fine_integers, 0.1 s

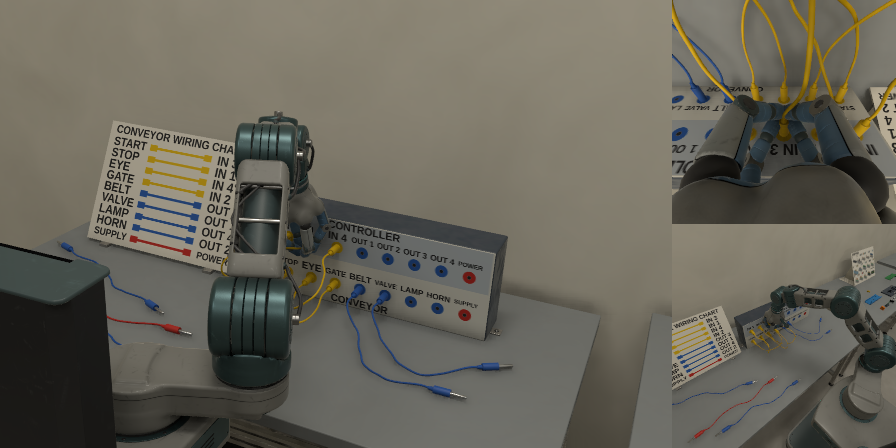R 642 -2 938, 29 -2 -96, 71 68 20, 10, tips 0 -11 154, 10 0 154, 0 19 158, -19 0 158. Base. Camera -749 -604 1625, 86 33 -38, 37 -93 5
64173,-244,93823,11574,26190,1452,1041,0,-1053,15437,1014,0,15382,0,1888,15775,-1913,0,15758,0,0,0

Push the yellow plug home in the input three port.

64774,-238,93838,11584,26138,1493,0,0,250,14631,-984,0,14082,0,-1212,13875,1087,0,13957,3,0,-1
